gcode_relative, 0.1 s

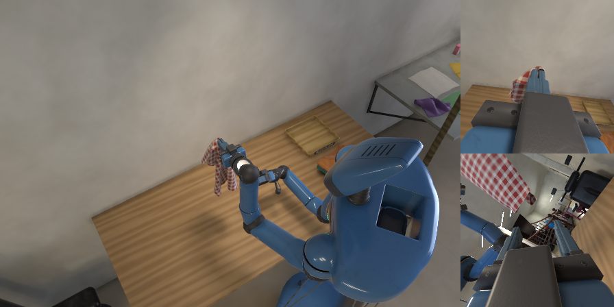R 514 -208 1120, 52 81 29, 58 -8 -81, 64. L 594 -71 1536, 79 -58 -19, -59 -81 0, 2. Base. Camera 94 866 2741, 28 -58 -77, -91 -41 -3

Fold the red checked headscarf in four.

T1 G91 G1 X3.3 Y2.9 Z4.4 A2.8 B0.3 C1.6 S63.9
T2 G91 G1 X0.3 Y-0.9 Z4.1 A-0.3 B-0.3 C-0.9 S0.0
